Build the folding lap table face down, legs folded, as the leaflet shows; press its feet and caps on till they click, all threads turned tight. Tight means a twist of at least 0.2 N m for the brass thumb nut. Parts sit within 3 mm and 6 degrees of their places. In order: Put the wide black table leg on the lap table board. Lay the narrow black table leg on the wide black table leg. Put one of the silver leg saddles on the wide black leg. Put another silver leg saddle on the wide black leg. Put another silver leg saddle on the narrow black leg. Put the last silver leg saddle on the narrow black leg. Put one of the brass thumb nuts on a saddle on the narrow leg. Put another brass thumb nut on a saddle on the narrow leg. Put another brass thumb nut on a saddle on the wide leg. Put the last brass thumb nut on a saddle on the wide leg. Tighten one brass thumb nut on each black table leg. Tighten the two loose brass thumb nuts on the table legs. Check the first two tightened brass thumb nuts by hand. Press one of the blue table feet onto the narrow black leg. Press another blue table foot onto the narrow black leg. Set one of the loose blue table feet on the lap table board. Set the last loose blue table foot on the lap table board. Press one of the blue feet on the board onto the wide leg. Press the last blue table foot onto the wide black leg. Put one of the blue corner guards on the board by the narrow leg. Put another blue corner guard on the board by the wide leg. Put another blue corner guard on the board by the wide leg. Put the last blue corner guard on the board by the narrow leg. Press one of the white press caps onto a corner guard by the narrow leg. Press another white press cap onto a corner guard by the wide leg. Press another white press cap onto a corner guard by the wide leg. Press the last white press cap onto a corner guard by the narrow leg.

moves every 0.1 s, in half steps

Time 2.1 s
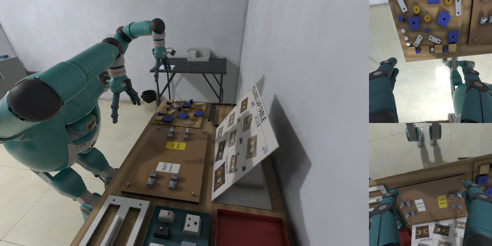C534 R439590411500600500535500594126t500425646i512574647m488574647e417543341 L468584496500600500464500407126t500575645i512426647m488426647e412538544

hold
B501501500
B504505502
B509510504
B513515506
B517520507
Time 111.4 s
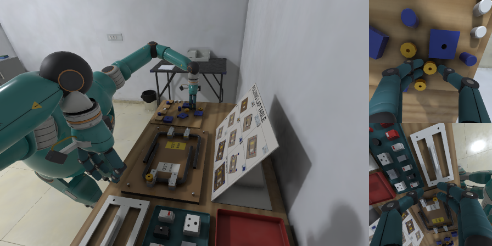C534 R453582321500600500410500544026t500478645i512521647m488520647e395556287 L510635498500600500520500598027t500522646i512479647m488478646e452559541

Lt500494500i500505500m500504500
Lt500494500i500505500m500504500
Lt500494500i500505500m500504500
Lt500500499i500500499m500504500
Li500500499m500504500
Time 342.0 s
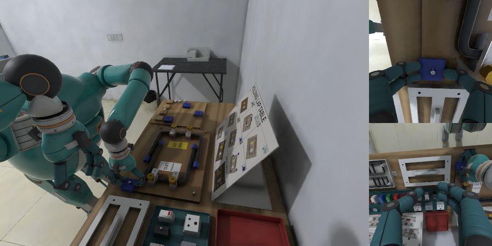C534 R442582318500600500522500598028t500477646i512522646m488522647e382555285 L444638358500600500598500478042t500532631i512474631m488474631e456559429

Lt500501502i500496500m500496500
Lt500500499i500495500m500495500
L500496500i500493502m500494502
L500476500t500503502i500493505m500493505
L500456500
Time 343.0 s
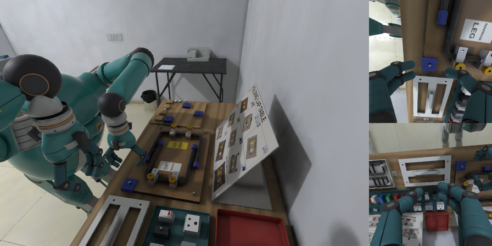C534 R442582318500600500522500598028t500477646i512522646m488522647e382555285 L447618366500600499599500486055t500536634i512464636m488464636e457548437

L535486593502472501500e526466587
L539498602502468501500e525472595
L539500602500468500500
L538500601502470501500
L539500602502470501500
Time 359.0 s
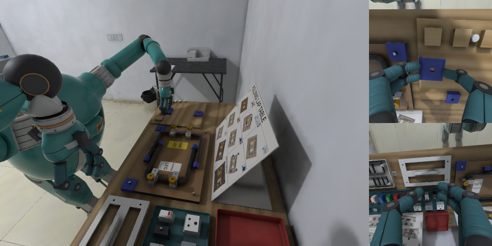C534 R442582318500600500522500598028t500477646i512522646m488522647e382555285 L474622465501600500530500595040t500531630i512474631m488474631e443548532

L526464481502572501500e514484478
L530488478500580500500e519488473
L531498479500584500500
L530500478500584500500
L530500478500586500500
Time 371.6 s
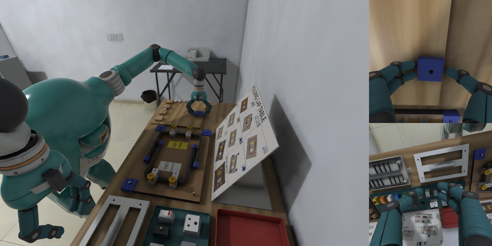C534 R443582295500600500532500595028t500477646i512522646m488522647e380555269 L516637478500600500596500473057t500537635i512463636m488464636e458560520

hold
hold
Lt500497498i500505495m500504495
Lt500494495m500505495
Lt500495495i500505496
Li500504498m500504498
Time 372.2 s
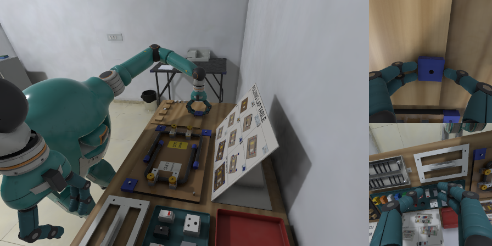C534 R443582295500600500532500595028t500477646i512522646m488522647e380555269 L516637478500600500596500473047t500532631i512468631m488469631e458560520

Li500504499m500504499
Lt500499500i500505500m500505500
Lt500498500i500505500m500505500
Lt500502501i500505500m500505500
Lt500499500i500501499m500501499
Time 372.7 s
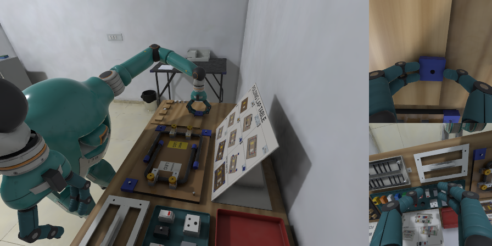C534 R443582295500600500532500595028t500477646i512522646m488522647e380555269 L516637478500600500596500473042t500532630i512474631m488474631e458560520

Lt500497500i500501499m500501499
Lt500496499
Lt500496498i500502500m500502500
L500502500502500501500
Lt500496498i500504499m500504499
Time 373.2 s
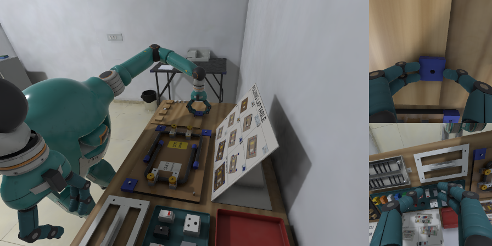C534 R443582295500600500532500595028t500477646i512522646m488522647e380555269 L516637478500600500596500473041t500532630i512474630m488474630e458560520

hold
L500498500
L500480500
L500458500
L499440497500502500500t500494498i500504499m500504499
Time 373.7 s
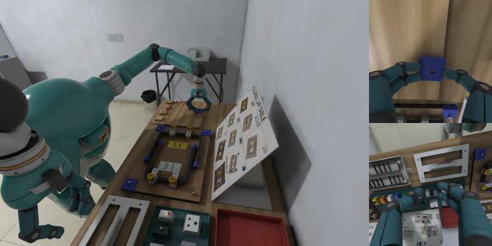C534 R443582295500600500532500595028t500477646i512522646m488522647e380555269 L516631478500600500596500473041t500532630i512474630m488474630e457559520

L500428491500506500500
L498430471500520500500
L494442445500536500500t500493498i500506499m500506499
L492466417500552500500
L493488400500564500500t500491497i500507498m500507498e541484459
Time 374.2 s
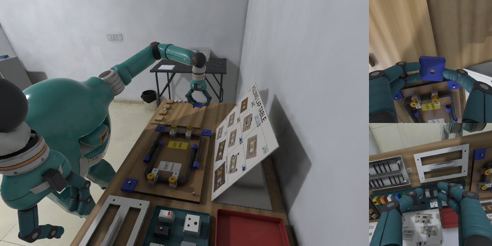C534 R443582295500600500532500595028t500477646i512522646m488522647e380555269 L515617464501600500583500445040t500531630i512474631m488474631e460556517

L492500393499570502500
L492500393499572502500t500490497i500508497m500508497
L490500392500572500500
L490500392500570500500
L490500392500570500500e544492432
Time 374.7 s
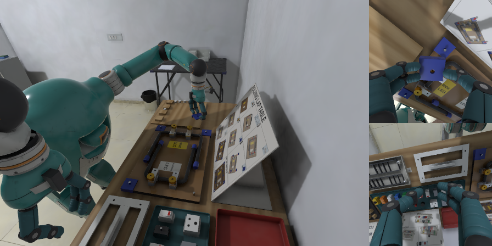C534 R443582295500600500532500595028t500477646i512522646m488522647e380555269 L512617435500600501531501405040t500531630i512474631m488474631e474554501

L490500392497570501500e541488424
L490500392497570501500
L490500392500572500500
L490500392500572500500
L489500394498570499500
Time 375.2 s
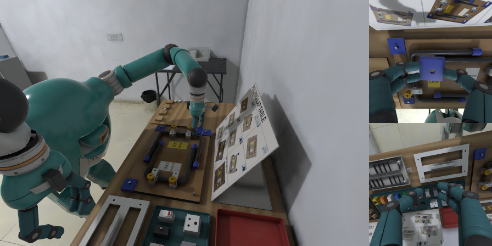C534 R443582295500600500532500595028t500477646i512522646m488522647e380555269 L509617406500600501465501406040t500531630i512474631m488474631e484553478

L489500394498570499500
L490500392498570499500e516506402
L489500394499570502500e509508403
L489500394500572500500e505514399
L489500394498572499500e498516398
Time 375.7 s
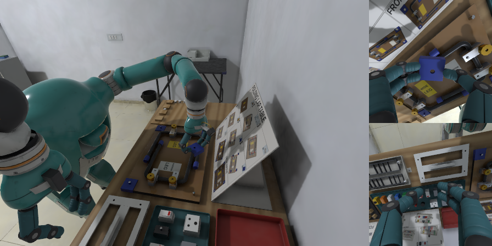C534 R443582295500600500532500595028t500477646i512522646m488522647e380555269 L506617377500600501415500448040t500531630i512474631m488474631e488556452

L489500394498570499500e489514398
L491500395498570499500e481514392
L491502395498570499500
L489514403498566499500
L491528414498558499500
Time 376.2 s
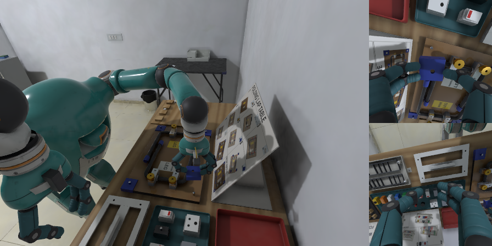C534 R443582295500600500532500595028t500477646i512522646m488522647e380555269 L503619349500600500400500508040t500531630i512474631m488474631e482561423

L495546443500540500500
L498558471500522500500
L501554489
L500540496
L500520500
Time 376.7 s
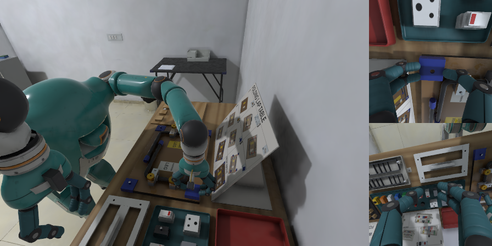C534 R443582295500600500532500595028t500477646i512522646m488522647e380555269 L503631343499600500403499523040t500531630i512474631m488474631e478570413

hold
L502500501498500499500
hold
hold
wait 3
L499500502
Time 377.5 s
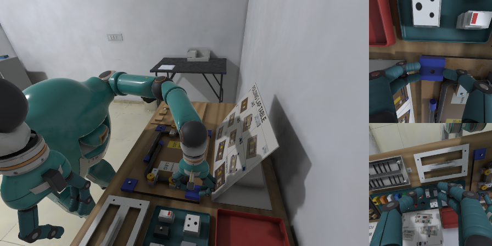C534 R443582295500600500532500595028t500477646i512522646m488522647e380555269 L503631343500600499403500523040t500531630i512474631m488474631e478570414

hold
hold
hold
L503508499
L507514499500498500500
L507516499
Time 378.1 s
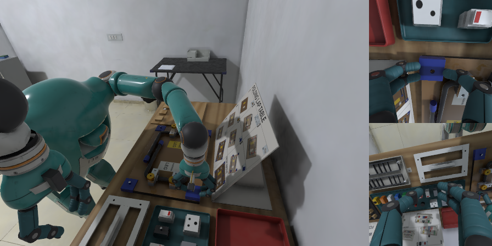C534 R443582295500600500532500595028t500477646i512522646m488522647e380555269 L503633343500600499402500522040t500531630i512474631m488474631e478571414

L503512499
L500508500
hold
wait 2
L499504497
L498504495
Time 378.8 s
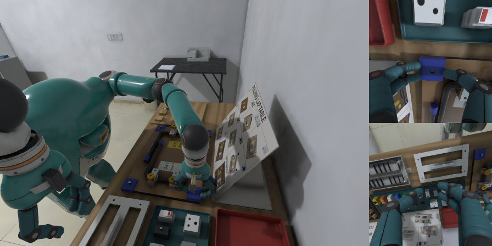C534 R443582295500600500532500595028t500477646i512522646m488522647e380555269 L504634343500600500402500522040t500531630i512474631m488474631e478572414

hold
L495504498
L496504500
hold
L499502502
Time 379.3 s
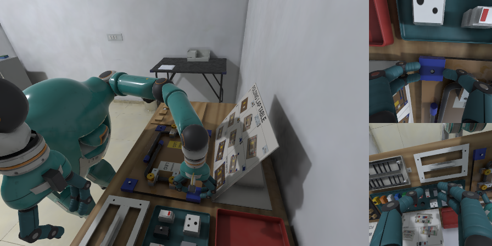C534 R443583295500600500532500595028t500477646i512522646m488522647e380555269 L504635343500600500402500522040t500531630i512474631m488474631e479572414

hold
L502500501
L504500500
hold
L502500496
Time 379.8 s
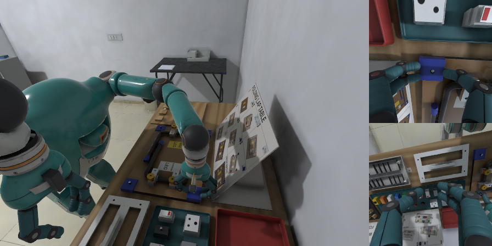C534 R443582295500600500532500595028t500477646i512522646m488522647e380555269 L504635344500600499402500522040t500531630i512474631m488474631e479572414

L502500495
L500500496
L498500495
L496500494
L497500497
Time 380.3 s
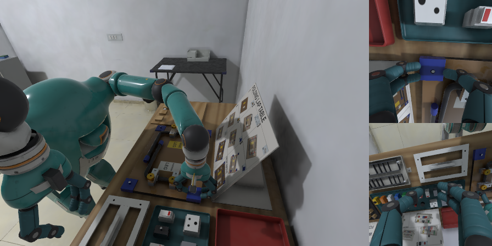C534 R443582295500600500532500595028t500477646i512522646m488522647e380555269 L504635343500600500402500522040t500532631i512475631m488475631e478572413

L498500499
hold
hold
hold
L498506499
L498512499
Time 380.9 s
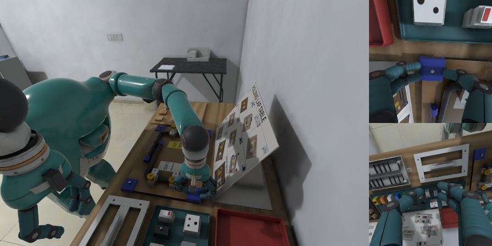C534 R443582295500600500532500595028t500477646i512522646m488522647e380555269 L504635343500600499402500522040t500532631i512475631m488475631e478572414

L500514500
L500514500
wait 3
Lt500495498i500504499m500504499
L498500499t500500499i500501500m500501500
Lt500502502i500498500m500498500
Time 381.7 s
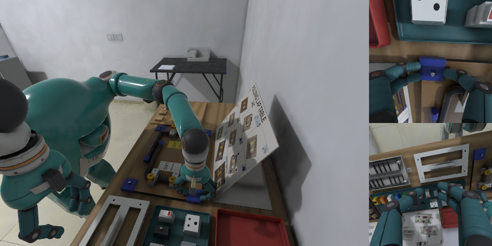C534 R443582295500600500532500595028t500477646i512522646m488522647e380555269 L504638343500600499402500522040t500532631i512475631m488475631e479573414

Lt500502503i500497500
Lm500498500
Lt500499499
L501496503t500499498i500493502m500493502
L502480501t500502501i500492505m500491505
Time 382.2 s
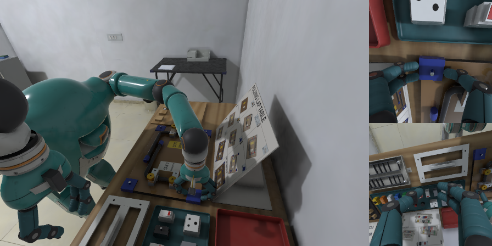C534 R443582295500600500532500595028t500477646i512522646m488522647e380555269 L504637343500600499402500522046t500533632i512469632m488470632e479573414

L500460500
L498440499t500503502
L500430500
L500442500
L500462500
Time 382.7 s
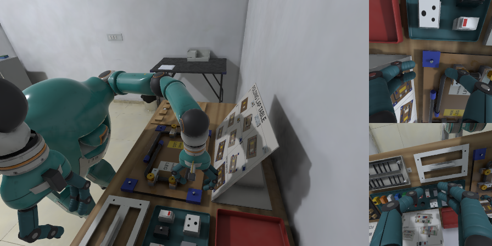C534 R443582295500600500532500595028t500477646i512522646m488522647e380555269 L504622343500600499402500522055t500536634i512464636m488464636e478566414

L500482500t500501501
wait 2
L500500500
Lt500501500
Lt500506504i500495504m500495504
Lt500518510i500483510m500483510
Lt500527511i500472511m500472511
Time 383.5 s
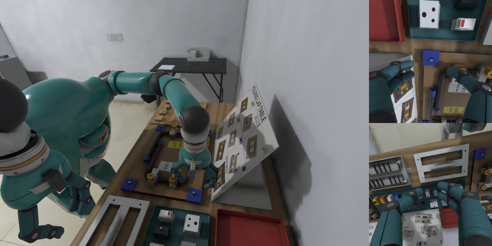C534 R443582295500600500532500595028t500477646i512522646m488522647e380555269 L504621343500600500402500522069t500544640i512458641m488458641e477565414

Lt500528507i500474507m500474507
Li500479501m500479501
Lm500488499
Lt500506499i500494499m500494499
Lt500504499
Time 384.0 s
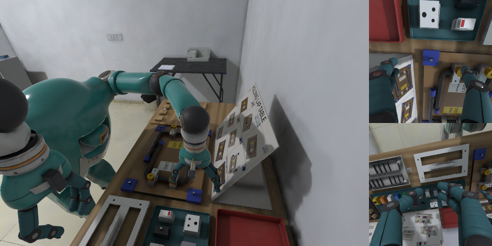C534 R443582295500600500532500595028t500477646i512522646m488522647e380555269 L504621343500600500402500522126t500572647i512427647m488426646e477565414

hold
L499496502t500496499i500505500m500505500
L498480510500498500500t500488500i500512500m500512500
L498464523500496500500i500512500m500512500
L498466556500492500500t500490500i500511500m500511500
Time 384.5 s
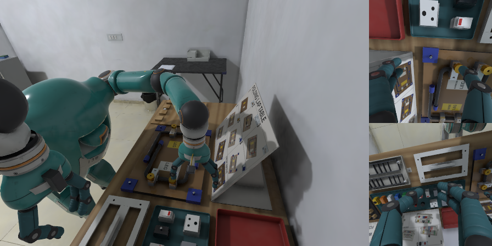C534 R443582295500600500532500595028t500477646i512522646m488522647e380555269 L503617346500600499402500520112t500565646i512436647m488437647e479562417

L498478587500488500500t500493500i500511500m500511500
L497492607500484500500t500494500i500511500m500512500
L498498611500482500500t500495500i500511500m500511500e529478619
L496502610501484503500t500494500i500511500m500511500
L495502612501484503500t500493500i500512500m500512500
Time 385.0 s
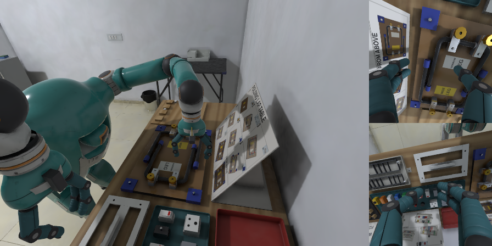C534 R443583295500600500532500595028t500477646i512522646m488522647e380555269 L503614372501600499400501507087t500556646i512452647m488452647e487556446

L495504612502484501500t500492500i500512500m500512500
L497502613502482501500t500491500i500512500m500512500
L496502610502482501500t500491500i500512500m500512500
L496502610502484501500t500491500i500512500m500512500e479494605
L496502610501484503500t500491500i500512500m500512500e471494603
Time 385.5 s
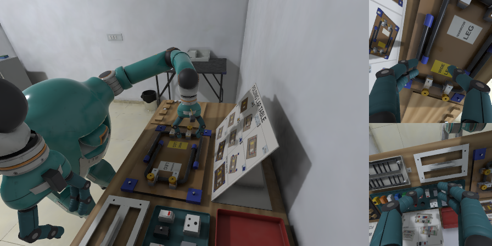C534 R443582295500600500532500595028t500477646i512522646m488522647e380555269 L501615402501600499400501491057t500543646i512469647m488470647e486555476

L496502610501484503500t500489500i500506500m500506500e464496598
L495504612502484501500t500488500i500506500m500506500
L496502610500484500500t500487500
L496502610500484500500t500497499i500502499m500502499
L494502609502484501500t500495498i500505499m500505499
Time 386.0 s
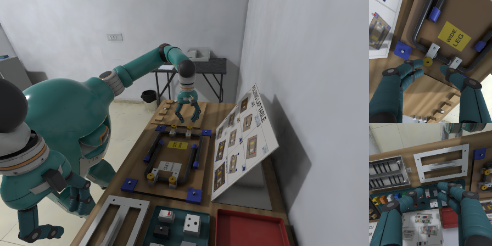C534 R443582295500600500532500595028t500477646i512522646m488522647e380555269 L500615432500600499403500476032t500528646i512478647m488479647e473556503

L493502611502482501500t500495499i500501500m500501500
L495502612502482501500i500502500m500502500
L495502612502484501500t500492499i500505499m500505499
L495502612502484501500t500498500i500499500m500499500
L496502610500484500500
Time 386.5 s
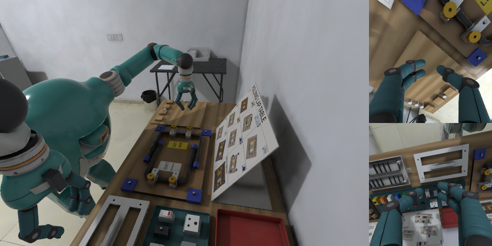C534 R443582295500600500532500595028t500477646i512522646m488522647e380555269 L499616462500600500408500461021t500520645i512482646m488483646e454558522

L494502609500484500500t500502501m500496501
L493502611502484501500
L493502611502484501500
L494502609502484501500e438506525
L494502609500484500500e444510521
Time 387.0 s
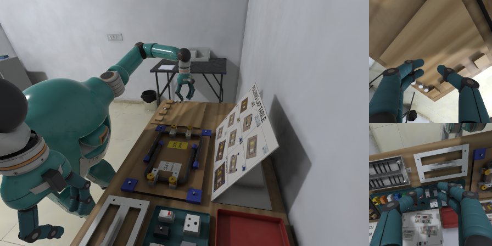C534 R443582295500600500532500595028t500477646i512522646m488522647e380555269 L498617492500600500415500448026t500522645i512479646m488479647e434559532

L494502609500484500500e449508516
L494506609502484501500e457504511
L494520594502486501500
L495536573503488499500
L498542543
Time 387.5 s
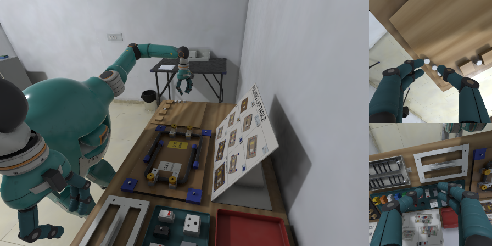C534 R443582295500600500532500595028t500477646i512522646m488522647e380555269 L497621518500600500423500437026t500522645i512479646m488479647e424560535

L501536518
L501522503500500500500
hold
hold
hold
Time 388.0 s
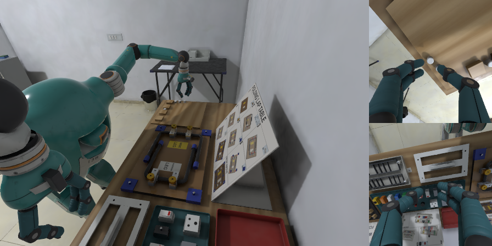C534 R443582295500600500532500595028t500477646i512522646m488522647e380555269 L497626520500600500423500436026t500522645i512479646m488479647e424560535

L501512498
L499526497
L499534497
L501534498
L500530500
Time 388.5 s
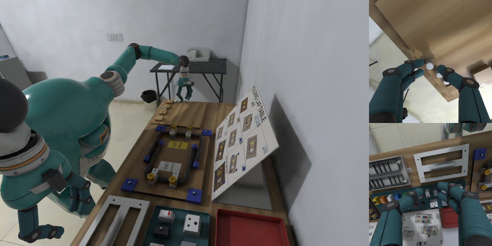C534 R443582295500600500532500595028t500477646i512522646m488522647e380555269 L497633520500600500423500436026t500522645i512479646m488479647e425560534

L500524500
hold
L500504500
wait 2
Lt500495500i500504500m500505500
hold
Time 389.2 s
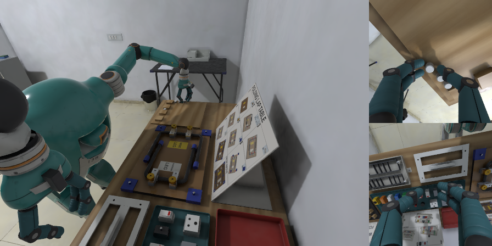C534 R443582295500600500532500595028t500477646i512522646m488522647e380555269 L497636520500600500423500436023t500520645i512481646m488481647e426559534

Lt500495500i500504500m500505500
Lt500495500i500504500m500506500
Lt500495500i500504500m500505500
Lt500495500i500504500m500506500
Lt500499500i500504500m500501500
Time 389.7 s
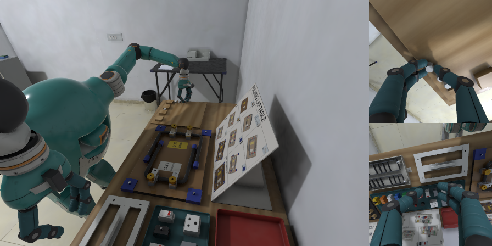C534 R443582295500600500532500595028t500477646i512522646m488522647e380555269 L497636520500600500423500436011t500514646i512486646m488487647e426559534

Li500504500
Lt500499499i500499500m500503499
Lt500494498i500501499m500505498
Lt500492498i500502499m500507498
Lt500493498i500504499m500506498
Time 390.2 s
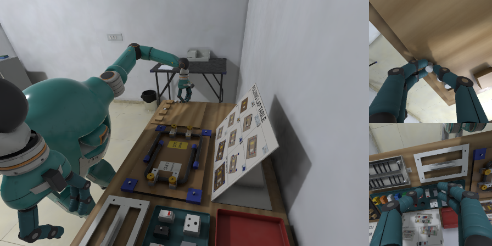C534 R443582295500600500532500595028t500477646i512522646m488522647e380555269 L497636520500600500423500436009t500513646i512487646m488487647e426559534

hold
Lm500506498
hold
hold
L500478500i500504498e495506502
L498454499e488506503
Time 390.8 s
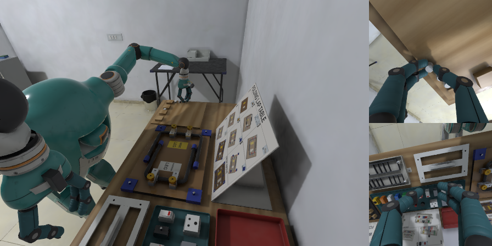C534 R443583295500600500532500595028t500477646i512522646m488522647e380555269 L497634520500600500423500436009t500513646i512487647m488487647e425560534

L498436495e490502502
L494430484e493500501
L489438457
L481454432
L475476411t500493497m500507497
